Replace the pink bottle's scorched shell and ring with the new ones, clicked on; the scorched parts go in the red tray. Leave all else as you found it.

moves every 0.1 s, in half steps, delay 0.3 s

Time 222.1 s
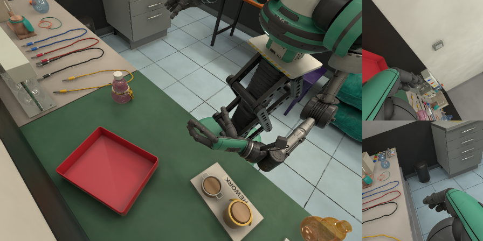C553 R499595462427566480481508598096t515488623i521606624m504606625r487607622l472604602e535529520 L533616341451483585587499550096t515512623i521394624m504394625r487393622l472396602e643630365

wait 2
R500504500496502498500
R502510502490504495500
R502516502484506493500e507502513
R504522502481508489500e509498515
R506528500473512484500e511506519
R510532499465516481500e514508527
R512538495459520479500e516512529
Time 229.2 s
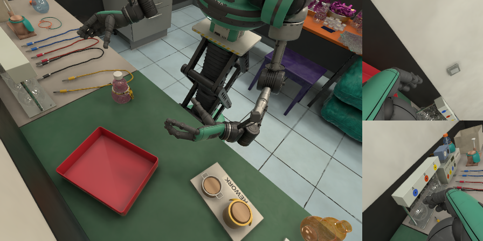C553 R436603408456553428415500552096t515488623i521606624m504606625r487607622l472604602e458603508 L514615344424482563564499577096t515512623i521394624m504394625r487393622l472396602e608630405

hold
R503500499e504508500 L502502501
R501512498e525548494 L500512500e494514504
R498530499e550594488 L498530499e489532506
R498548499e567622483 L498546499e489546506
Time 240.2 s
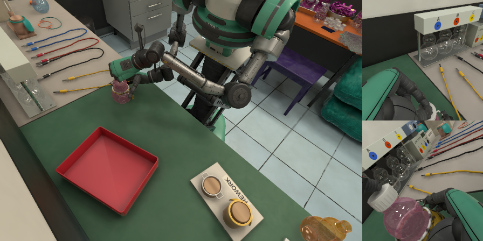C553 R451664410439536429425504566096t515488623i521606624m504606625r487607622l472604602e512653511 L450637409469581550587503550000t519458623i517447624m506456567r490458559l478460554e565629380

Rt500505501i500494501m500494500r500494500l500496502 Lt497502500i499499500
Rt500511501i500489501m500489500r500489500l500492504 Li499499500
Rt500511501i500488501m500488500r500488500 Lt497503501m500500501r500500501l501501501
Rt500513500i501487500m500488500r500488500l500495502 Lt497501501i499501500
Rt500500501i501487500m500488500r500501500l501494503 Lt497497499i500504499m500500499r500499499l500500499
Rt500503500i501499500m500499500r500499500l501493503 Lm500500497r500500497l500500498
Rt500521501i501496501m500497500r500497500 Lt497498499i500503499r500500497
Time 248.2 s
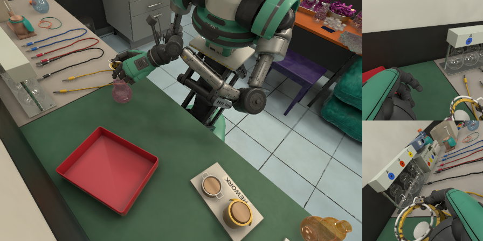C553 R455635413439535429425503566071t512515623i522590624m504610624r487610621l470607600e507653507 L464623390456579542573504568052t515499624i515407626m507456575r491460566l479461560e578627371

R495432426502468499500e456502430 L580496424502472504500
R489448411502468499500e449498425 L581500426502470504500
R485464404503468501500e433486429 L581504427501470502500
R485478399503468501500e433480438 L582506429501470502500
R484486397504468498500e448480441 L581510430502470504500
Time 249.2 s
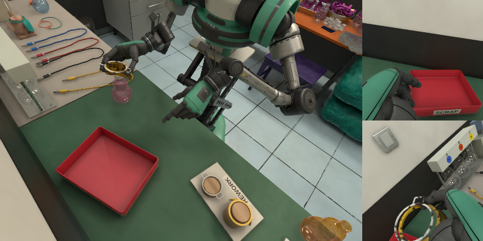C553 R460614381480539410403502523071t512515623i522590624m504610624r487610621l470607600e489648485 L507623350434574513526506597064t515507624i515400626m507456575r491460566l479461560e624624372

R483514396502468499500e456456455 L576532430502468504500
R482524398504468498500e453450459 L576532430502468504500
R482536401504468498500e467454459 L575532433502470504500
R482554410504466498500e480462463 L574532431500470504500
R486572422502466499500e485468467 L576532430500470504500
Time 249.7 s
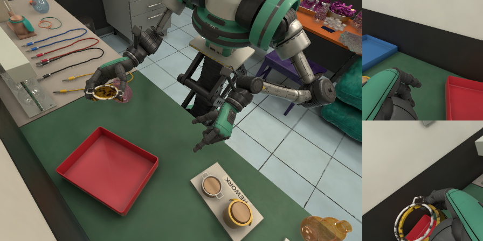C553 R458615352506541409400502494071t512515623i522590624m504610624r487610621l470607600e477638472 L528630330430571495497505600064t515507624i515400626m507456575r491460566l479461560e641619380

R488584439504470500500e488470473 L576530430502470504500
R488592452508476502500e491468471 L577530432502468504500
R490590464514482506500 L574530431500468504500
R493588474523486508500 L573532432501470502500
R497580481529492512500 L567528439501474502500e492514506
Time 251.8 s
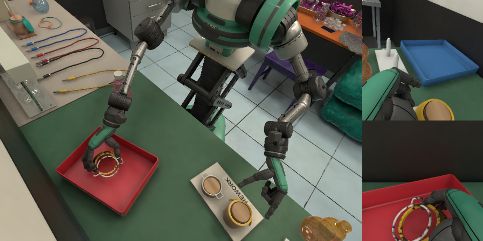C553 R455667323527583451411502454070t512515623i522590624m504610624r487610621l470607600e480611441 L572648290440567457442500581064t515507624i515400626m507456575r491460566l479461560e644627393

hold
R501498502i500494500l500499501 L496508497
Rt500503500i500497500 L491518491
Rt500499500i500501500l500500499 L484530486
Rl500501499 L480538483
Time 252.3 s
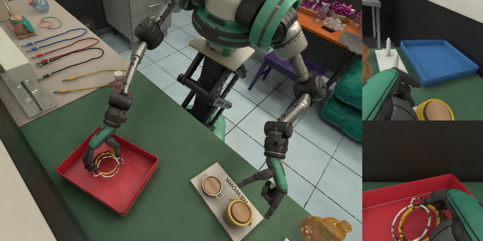C553 R456667323527583451411502454070t512515623i522590624m504610624r487610621l470607600e480611441 L572648290440567457442500581064t515507624i515400626m507456575r491460566l479461560e644627393

Rt500498500i500501500l500501499 L483536484
R500498500t500498500i500502500 L486526487
R500490500t500496500i500504500 L488518490
R500480500t502487500i499508501m500498500r500499500l501498502 L490514494
R500466500t503482501i499507502m500497501r501498500l502497503e476488510
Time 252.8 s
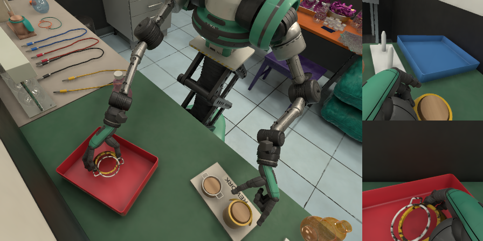C553 R456667323527583451411502454073t512513623i522592624m504610624r487610621l470607600e480611441 L568656286440567457442500581064t515507624i515400626m507456575r491460566l479461560e639630391

R499454503497500499500t502479499i499509500e469486514
R499438503496500497500t501487499r501499501l501499501e468488517 L500500500
R499426503494500497500m500499500e470488516
R498428501494498497500t501499500e473488514
R500436500495498498500r500499500e479486511
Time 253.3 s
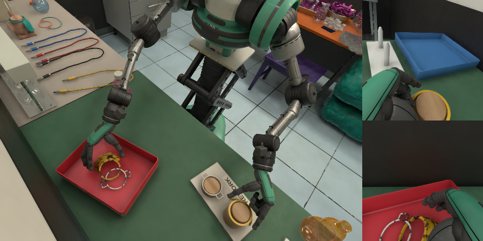C553 R456661323527582450411501455096t514493624i521603625m504608625r487608621l472604603e475610443 L566659285439567457442500581064t515507624i515400626m507456575r491460566l479461560e637632390

R500456500496500497500
R498472501
R500486500
hold
hold
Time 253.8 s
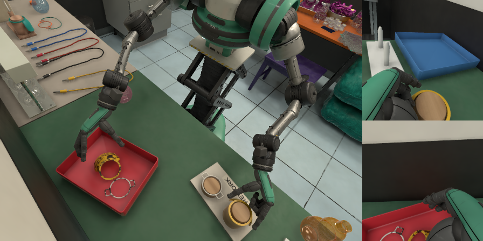C553 R455644323529579446411501454096t515488623i521606624m504607625r488607622l472605602e469607446 L565659285439567457442500581064t515507624i515400626m507456575r491460566l479461560e637632390

hold
Lt500494500i500505500
Lt500489500i500510500
Lt500489500i500511500
Lt500489500i500510500
Lt500497500i500504500
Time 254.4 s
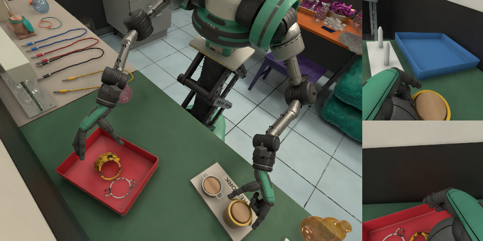C553 R455642323529579446411502454096t515488623i521606624m504607625r488607622l472605602e469606446 L565659285439567457442500581058t515503625i515404626m507456575r491460566l479461560e637632390

Lt500496500i500502500m500501499l500500499
Lt500493500i500506500m500500497r500500497l500500497
Lm500500497
Lt501491500i501508500m500500497r500500497l501500497
Lt501491500m500500497r499500497l501499497
Lt501491500m500500497
Lm500500497r500500497l500500498
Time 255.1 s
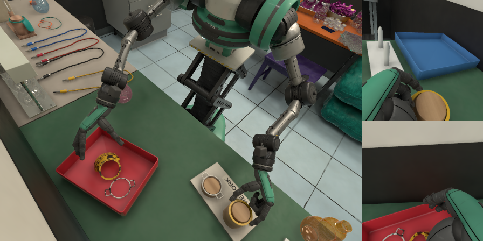C553 R455642323529579446411502454096t515488623i521606624m504607625r488607622l472605602e469606447 L565659285439567457442500581046t515495624i515412625m507456572r491460563l479461557e637632390

Lm500500497r500499497l500500498
hold
Lm500500497l500499499
hold
L500496500i500507500m500499498r500499499l500499499
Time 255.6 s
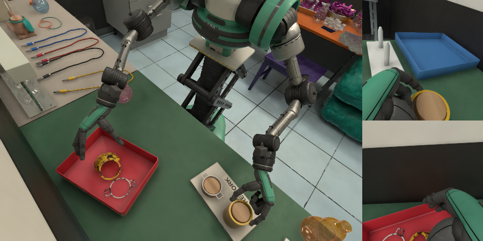C553 R456642323529579446411502454096t515488623i521606624m504607625r488607622l472605602e469606446 L566659285439567457442500581045t515495624i515413625m507456567r490460559l479460553e637632390

L500488500
L500480500e509488491
L500472500r499499499l500499499e510486490
L500458500
L499440503
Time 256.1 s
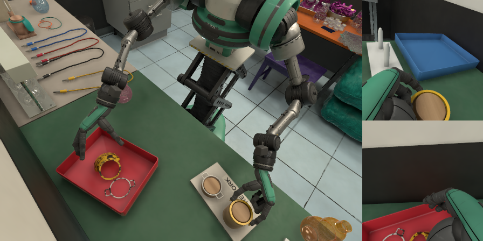C553 R455642323529579446411502454096t515488623i521606624m504607625r488607622l472605602e469606447 L565658285439567457442500581045t515494624i515413625m507455564r490459557l478459552e637632390

L501432502
L501432502e510474481
L498444501
L500460500
L500478500
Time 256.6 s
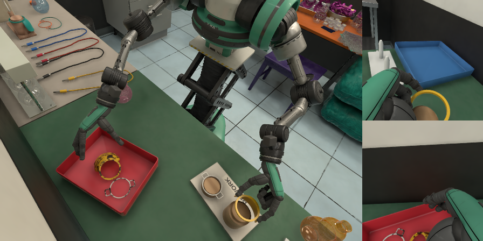C553 R455642323529579446411502454096t515488623i521606624m504607625r488607622l472605602e469606447 L566644285439567457442500581045t515493624i515413625m507455564r490458556l478458551e639628387

L500492500500502500500
L500498500
hold
hold
R494496514 L492498506
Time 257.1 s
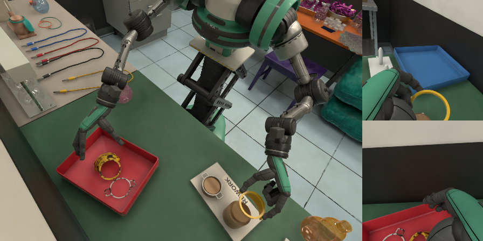C553 R455642323529579446411502454096t515488623i521606624m504607625r488607622l472605602e469606447 L566637285439567457443500582044t515493624i515413625m507455564r490458556l478458551e640624384

R488494529500502500500 L481496515500502500500
R481492542498504501500 L463494529500506500500
R478490552498504501500 L447490542499510498500e493502495
R471486570499506498500 L432488554499514498500e487502489
R465482584499508498500 L419486561502516499500e479504486
R461482593500508500500 L415486566502516499500e471510484
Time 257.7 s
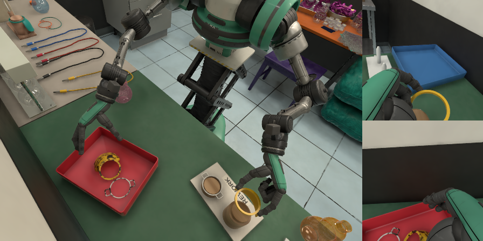C553 R454642327528579446411501455096t515488623i521606624m504607625r488607622l472605602e465608452 L563636287439567458443500582044t515493624i515413625m507455564r490458556l478458551e639625384

R460480596500508500500 L415482566499516498500e467512484
R461482598500508500500 L415486566499516498500e459516483
R460478596500508500500 L415484566500518500500e453516484
R460480596499508498500 L416488567502518499500e450516486
R458480597499510498500 L418488571502518499500e446516488
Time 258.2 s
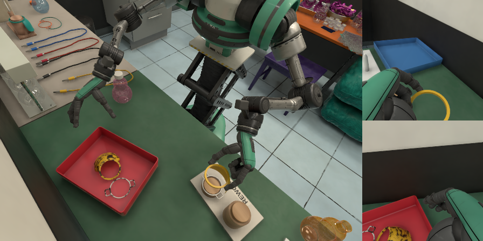C553 R444637350524578443407501462096t515488623i521606624m504607625r488607622l472605602e453612473 L540632304434568467456501590044t515493624i515413625m507455564r490458556l478458551e633627380

R458480597500510500500 L421488573500516500500e445518491
R460480596500508500500 L424492579500516500500e445518495
R460480596500508500500 L428494581502518499500e447518499
R460480596500508500500 L434494585502518499500e449518502
R461482598499508498500 L439498589501518497500e451518506
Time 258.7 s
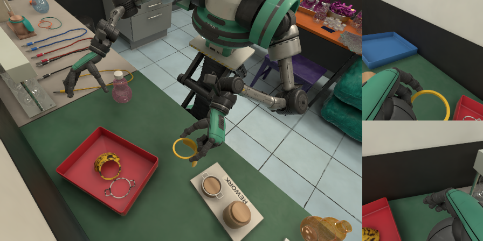C553 R433632375518578440404500471096t515488623i521606624m504607625r488607622l472605602e447609497 L517629323431569478470501595044t515493624i515413625m507455564r490458556l478458551e619632377

R460478596497508499500 L442500592499518498500e453516509
R461478593498508501500 L447502596500518500500e455516513
R464482589500508500500 L452506598502516499500e457518516
R470484575500508500500 L454506597502516499500e453516518
R475486556500506500500 L455506599500516500500e454514520
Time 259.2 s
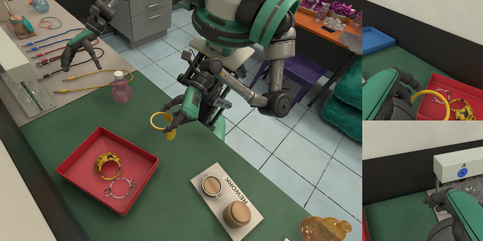C553 R421627401514577437402500479096t515488623i521606624m504607625r488607622l472605602e448598522 L499628347429570489486501599044t515493624i515413625m507455564r490458556l478458551e605636377

R481490542 L455508599500516500500e453514523
R486492533500502500500 L455506599502518499500e450512524
R491496518 L455506599501518497500e448510525
L455508599501516497500e447508528
R500500500 L453508595502516499500e445506529
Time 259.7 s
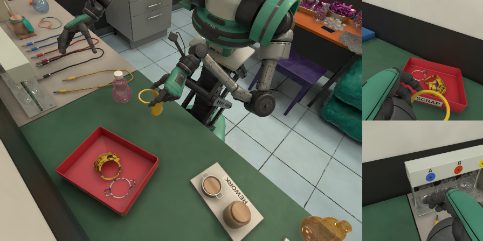C553 R413623419510577436401500484096t515488623i521606624m504607625r488607622l472605602e453585538 L487630374429570500501501600044t515493624i515413625m507455564r490458556l478458551e593641383

L451506587500516500500e447504528
L443506568500516500500e448498525
L436506550502514499500e448492521
L433506531502512499500e449488516
L436506520500510500500e456486512
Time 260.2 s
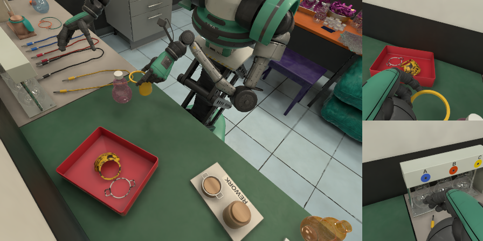C553 R412623422509577436401500485096t515488623i521606624m504607625r488607622l472605602e454583539 L475631398431571510514501599044t515493624i515413625m507455564r490458556l478458551e579643390

L452502512500508500500
L470500507500506500500
L487500500
hold
hold
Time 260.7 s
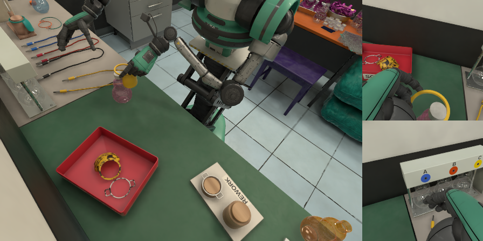C553 R412622422509577436401500485096t515488623i521606624m504607625r488607622l472605602e454583539 L458633410433572518526501597044t515493624i515413625m507455564r490458556l478458551e566640394

hold
hold
L496508500499500498500
L490518503498500496500t500494500i501506500l501500501
L484532504499500494500r500500501
L481544503499500494500t499495500i500505500m500500501l501501501
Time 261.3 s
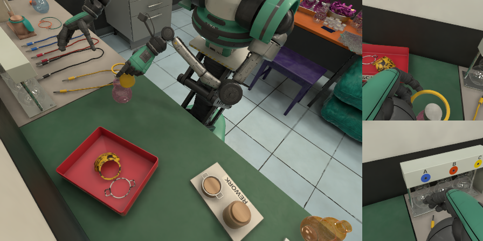C553 R412622422509577436401500485096t515488623i521606624m504607625r488607622l472605602e454583539 L456633410433572518527501596044t515493624i515413625m507455564r490458556l478458551e565639394

L488554504r500500501l500501501
L496554502m500501502r500500501e514508501
L502544499t501496500l500500501
L502532499r500500501
L501528502m500500501
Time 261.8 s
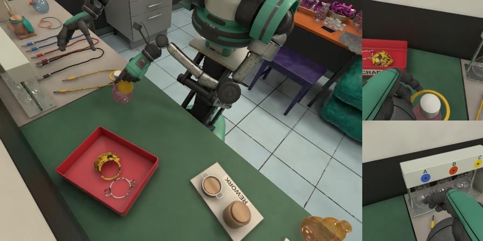C553 R412623422509577436401500485096t515488623i521606624m504607625r488607622l472605602e454583539 L453644411436575518527501596044t514493624i515413625m507455565r490458558l478459552e565640397

L500526500
L500526500
L502524499
L500524500
L500522500
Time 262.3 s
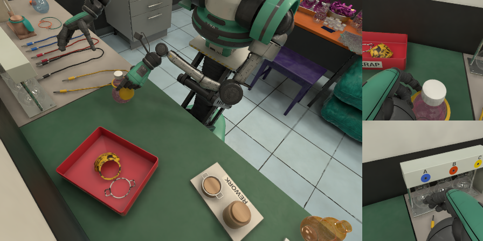C553 R412622422509577436401500485096t515488623i521606624m504607625r488607622l472605602e454583539 L453653410436575518527501596046t515495624i515413625m507456567r490458559l478459553e568642397

L501518502
L501514502
L502508499
hold
hold
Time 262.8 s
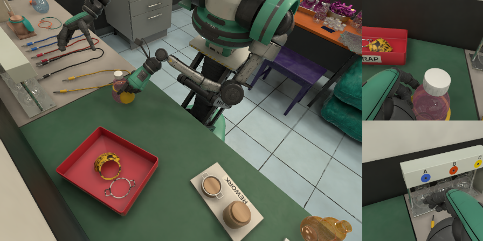C553 R412622422509577436401500485096t515488623i521606624m504607625r488607622l472605602e454583539 L453659411436575518527501596046t515495624i515412625m507456567r490458559l478459553e570643398

Li501505500r500500501l501501501
L500500500t500495500i501504500
Lt500498500i500501500r500500499l500499500
Lt500501500i499500500r500500499l500499499
Lt500502500i499499500
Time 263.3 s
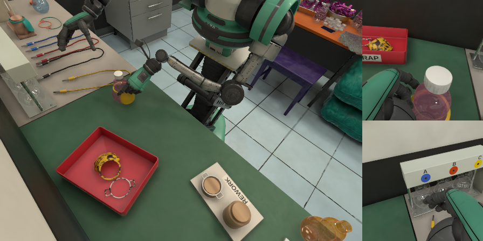C553 R412622422509577436401500485096t515488623i521606624m504607625r488607622l472605602e454583539 L453660410436575518527501596047t515495624i515412625m507456567r490458559l478460554e570643398

Lt500502500i500499500
Lt500503500i500498500
Lt500504500i500496500m500500501r500500501l500501501
Lt500503500m500500504r500500503
Lt500501500m500500505r500500504l500500502
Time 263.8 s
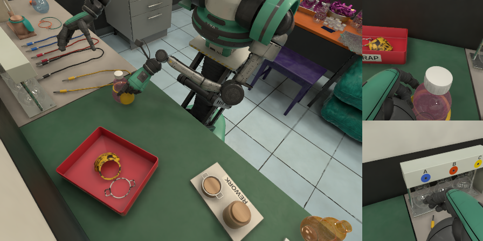C553 R412622422509577436401500485096t515488623i521606624m504607625r488607622l472605602e454583539 L453660410436575518527501596050t515497624i515410625m507456567r490458559l478459553e570643398

Lm500500505l500500502
Lr500500502
Lm500500502r500500502l500500502
hold
L500498500l501500502e499498494
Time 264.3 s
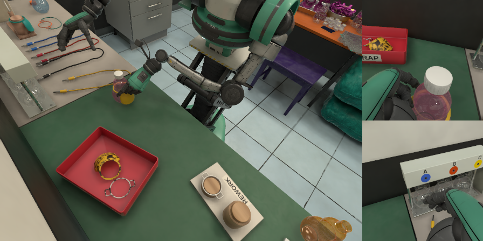C553 R412622422509577436401500485096t515488623i521606624m504607625r488607622l472605602e454583539 L453660410436575518527501596054t515500624i515406625m507456573r490458563l478460556e570643398

L500496500500500504500m500500501r500501501e502498492
L499494498503500510500
L502492499505500513500r500501501l500501501
L502490499506500515500
L500490500506500515500
L499494498504500512500l501500501
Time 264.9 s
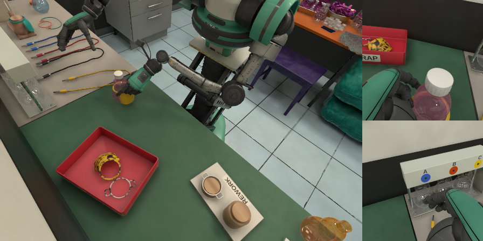C553 R412622422509576436401500485096t515488623i521606624m504607625r488607622l472605602e454583539 L453659410433572518527501596054t515500624i515406625m506456574r490459565l479460558e571643397

L499496498502500508500
hold
hold
hold
L501498502t500493500i500507500
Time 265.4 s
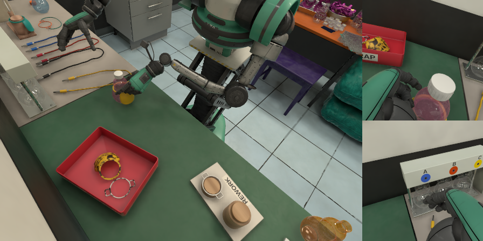C553 R412622422509577436401500485096t515488623i521606624m504607625r488607622l472605602e454583539 L452657410426564521527500596054t515500624i515406625m506456574r490460566l479461559e574645397

L502498504t500487500i500512500
L502498504501500502500t500495501i500505501m500500499
Lt501495500i501505500m500500497r500500498l500500498
Lt500497500i500504500m499500500r500500501l500501500
Lt500497500i500503500m500500501r500500501
L500502500t499500500i500501500l500500501
L500508500t500497500i501505500m500500499r500500498l500499499
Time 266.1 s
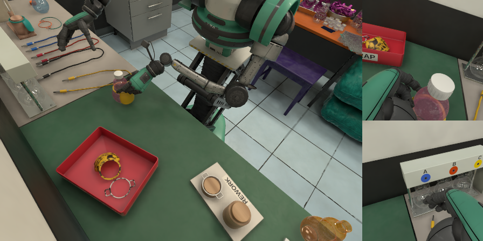C553 R412622422509577436401500485096t515488623i521606624m504607625r488607622l472605602e454583539 L452657411425563521527500596041t515492625i515415626m507456573r490460565l479461559e575645397

L501510502t500499500i500501500m500500501r500500499l500499500
L503512501t500498500i500503500m500501500
L503514501t500499500i499499500m500500501r500500501l500500501
L502518499
L502522499
